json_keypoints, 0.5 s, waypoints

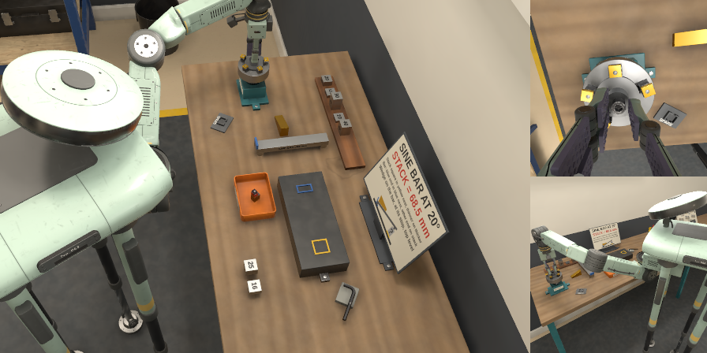R 764 249 169, 0 0 -100, -55 -83 0, 22. Base. Camera -78 -749 1329, 40 43 -81, 78 -62 6
{"arm": {"points": [763.8, 248.5, 289.4, 775.3, 266.2, 169.4, 751.9, 231.0, 169.4]}, "base": [0.0, 0.0, 0.000]}

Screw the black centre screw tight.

{"arm": {"points": [764.2, 249.3, 289.4, 773.8, 262.1, 169.4, 754.2, 236.5, 169.4]}, "base": [-0.1, 0.0, 0.000]}
